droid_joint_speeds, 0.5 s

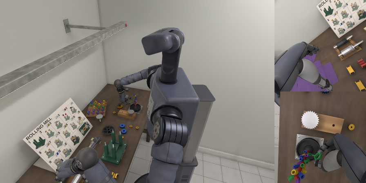R joints -16 67 -6 90 64 -85 -42, 249 -562 98, -63 -47 -62, 38 52 -77, 8, tips 15 30 125, 15 63 126, 6 44 66, -10 41 60, -22 40 54. L joints 15 42 -10 131 43 -91 19, 455 239 289, 0 0 -100, -95 30 0, 96, tips 15 12 123, 21 -106 124, 4 -106 125, -13 -107 122, -28 -104 102. Torso joints 844. Base. Camera 190 622 981, -1 -84 -55, -100 0 1

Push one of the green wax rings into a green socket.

[-0.14, 0.00, 0.07, 0.00, 0.03, 0.10, -0.01, 1.00, 0.000, 0.000, 0.000, 0.000, 0.000, 0.000, 0.000, 0.000, 0.000, 0.000, 0.000, 0.000, 0.000, 0.000, 0.000, 0.00, 0.00, 0.00, 0.00, 0.00, 0.00, 0.00, 0.00, 0.000, 0.000, 0.000, 0.000, 0.000, 0.000, 0.000, 0.000, 0.000, 0.000, 0.000, 0.000, 0.000, 0.000, 0.000, 0.000, 0.000, 0.000, 0.000]
